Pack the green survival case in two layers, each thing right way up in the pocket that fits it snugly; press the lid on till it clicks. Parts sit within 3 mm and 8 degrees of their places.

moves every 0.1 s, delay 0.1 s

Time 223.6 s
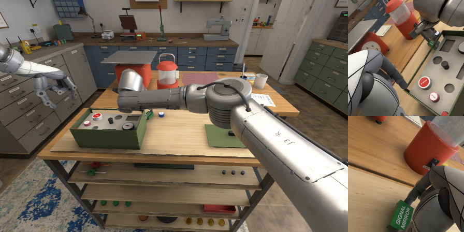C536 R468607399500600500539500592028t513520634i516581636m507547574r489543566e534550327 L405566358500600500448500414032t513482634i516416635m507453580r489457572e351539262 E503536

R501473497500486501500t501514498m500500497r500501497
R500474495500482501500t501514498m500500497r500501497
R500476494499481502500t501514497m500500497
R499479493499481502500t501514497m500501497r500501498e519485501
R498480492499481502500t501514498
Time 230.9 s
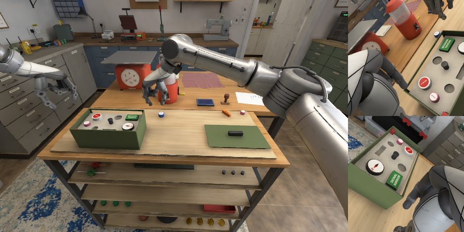C536 R484580380507600502401506509019t514526634i516574635m507547580r489543572e576545329 L404566358500600500448500414032t513482634i516416635m507453580r489457572e351539262 E503536

R556504512502503500500t500501500i500499500m499500500r500500499e536503490
R556504512502502500500i500501500e532503490
R556505513502503500500m500500501r500500501e530504489
R556505513502503501500e529504488
R555505513502503501500i499501500e526503489
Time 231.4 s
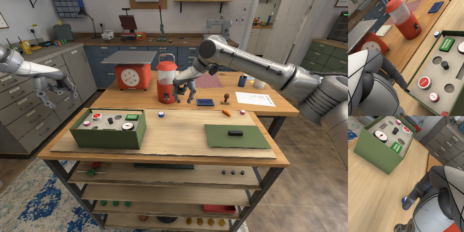C536 R513581388506600506401505515015t515528634i517572635m506547580r489543571e596547323 L404566358500600500448500414032t513482634i516416635m507453580r489457572e351539262 E503536

R555506512502503500500e524503488
R555507512502503500500e521503489
R555508512502503500500e519504489
R554507513502503500500e516503490
R554509512502503500500e515504489
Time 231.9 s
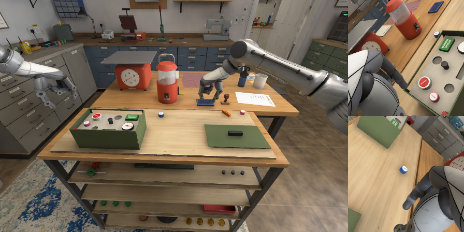C536 R542584395505599509402503520016t515528634i516573635m507547580r489543571e611550316 L404566358500600500448500414032t513482634i516416635m507453580r489457572e350539262 E503536

R555510512503503500500e514505490
R555513512503503500500e512504491
R554513512503503500500
R553516512502503500500
R550520512502503500500
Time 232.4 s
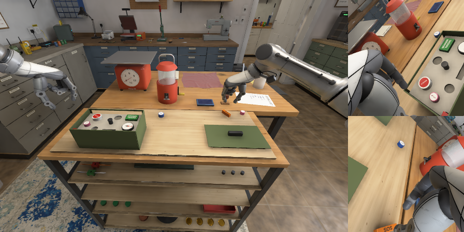C536 R570590403504599514403501526016t515528634i516573635m507547580r489543571e619554310 L404566359500600500448500414032t513482634i516416635m507453580r489457572e350539262 E503536

R545523511502503500500
R532523507502502500500
R519520503
R508513500501501499500
hold
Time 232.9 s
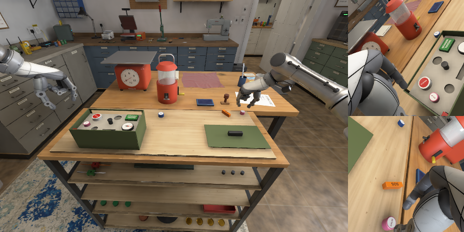C536 R589601408504599516404499529016t515528634i516573635m507547580r489543571e620559309 L404566358500600500448500414032t513482634i516416635m507453580r489457572e350539262 E503536

hold
hold
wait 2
R499500499
hold
hold
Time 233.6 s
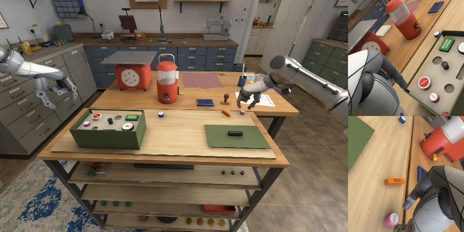C536 R590602408505599516405500530016t515528634i516573635m507547580r489543571e620560309 L404566358500600500448500414032t513482634i516416635m507453580r489457572e350539262 E503536

hold
R500506498
R500510498
R501512498
R501512499
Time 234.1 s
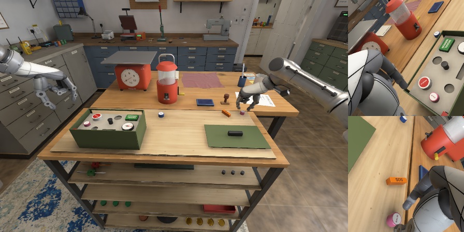C536 R590604408505599516405500530016t515528634i516573635m507547580r489543571e620561309 L404566358500600500448500414032t513482634i516416635m507453580r489457572e350539262 E503536

R500512499
R500510499e497500503
R500506498
hold
hold
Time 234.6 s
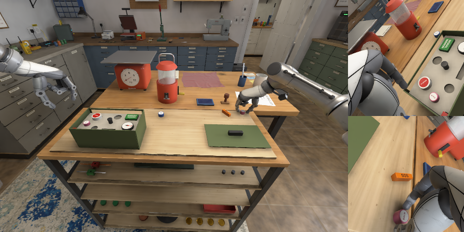C536 R590608408505599516405500530016t515528634i516573635m507547580r489543571e620562308 L404565358500600500448500414032t513482634i516416635m507453580r489457572e350539262 E503536

Rt500503500i500499500
Rt501506500i500496500
hold
Rt501505500i500496500
Rt501505500i501496500
Rt500503499
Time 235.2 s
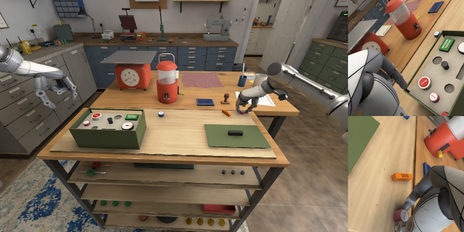C536 R590608408505599516405500530009t516533635i516570635m507547580r489543571e620562308 L404566358500600500448500414032t513482634i516416635m507453580r489457572e350539262 E503536

Rt500509497i501491497m500500497r500500497
Rt501515495i502485495
R500499499t501516495i502484495m500500496r500500497
R500490499t501517495i502484495m500500497r500500497
R498480498t501517495m500500497r500500497
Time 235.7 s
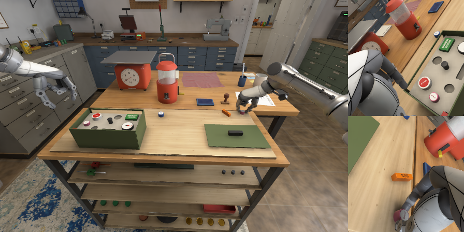C536 R590608408505599516405500530007t516535634i517568635m507547577r489543568e620561308 L404566358500600500448500414032t513482634i516416635m507453580r489457572e350539262 E503536

R487471495t501517495m500500497r500500497
R474467491t502517495m500500497r500501497
R462469487499500501500t501517495m500500497r500501497
R455475485t501517495m500500497r500501497e498485502
R451480485499500501500t501516495m500500497
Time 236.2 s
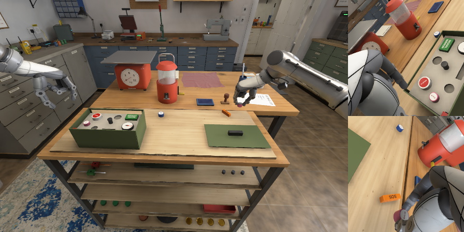C536 R580594405505599516405500530007t516535634i516568635m507547572r489544564e622556308 L404565358500600500448500414032t513482634i516416635m507453580r489457572e350539262 E503536

R450484484t501516495m500500497r500501498
R449487484498499501500t501516495m500501497
R449487484t501516495r500501499
R449489483t501516495r500501499e485490512
R449490483499500501500t501516495e485490510
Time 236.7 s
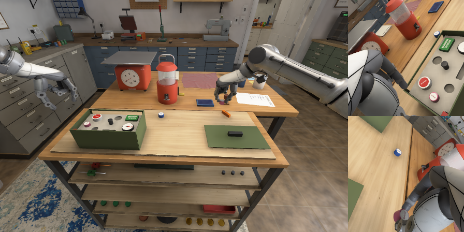C536 R554586397504599514405500530007t516535634i516568635m507548568r489545561e618553310 L404567359500600500448500414032t513482634i516416635m507453580r489457572e350539262 E503536

R449491483t501516495e481492514
R449492484498500501500t501516495e478493515
R449494483t501516495e476492515
R449495483499500501500t501516495
R449495484499500501500t501516495
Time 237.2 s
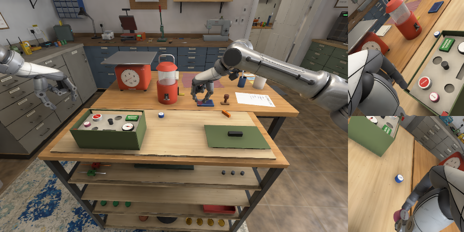C536 R526581388504599511405500530007t516535634i516568635m507548568r489546560e609548316 L404566359500600500448500414032t513482634i516416635m507453580r489457572e350539262 E503536

R449494484t501516495
R449495483499500501500t501516495
R449496482t501516495
R449497483499500501500t501516495
R449498483499500501500t501516495e464493512
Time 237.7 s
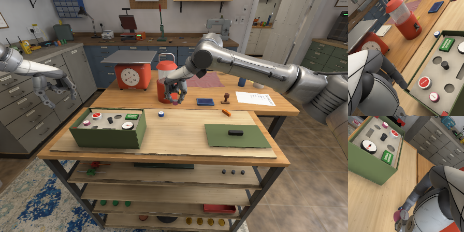C536 R499577380503600509405500530007t516535634i516568635m507548567r489546560e595545324 L404565358500600500448500414032t513482634i516416635m507453580r489457572e351539262 E503536

R448498483499500501500t501516495e461491511
R448498483t501516495e458492510
R448499483499500501500t501516495e457495508
R449499484t501516495e457496506
R449501483499500501500t501516495e456497504
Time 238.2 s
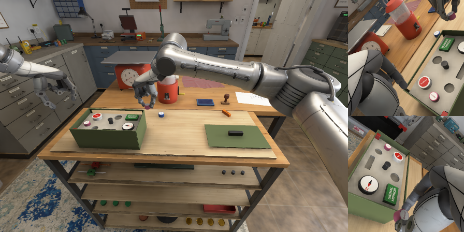C536 R471577372503600507405500530007t516535634i516568635m507548567r489546560e574543329 L404566358500600500448500414032t513482634i516416635m507453580r489457572e351539262 E503536

R449501483t501516495e454495502
R448503483499500501500t501516495e454496499
R449504483t501516495
R449506483500500501500t501516495
R451508484500500501500t501516495
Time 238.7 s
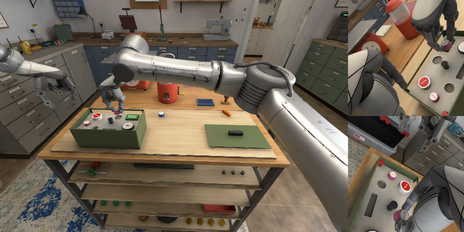C536 R440578362502600504405501530007t516535634i516568635m507548567r489546560e546541329 L405566358500600500448500414032t513482634i516416635m507453580r489457572e351539262 E503536

R458513486t501516495
R467518489500500502500t501516495
R482520493t501516495
R495519497500500501500t501516495
R502511499t501516495
